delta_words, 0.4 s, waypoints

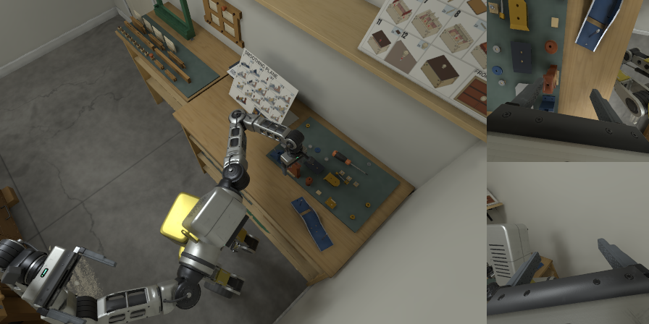R -368 639 31, 92 24 -31, -30 -7 -95, 110. L 147 1156 573, 5 99 -10, -81 -2 -59, 90. Base. Camera 1321, -6 88 46, 100 7 0

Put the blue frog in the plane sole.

R right 0 L left 43 down 14 away 119 tipaway 5 ccw 6 tipleft 3 B500500500
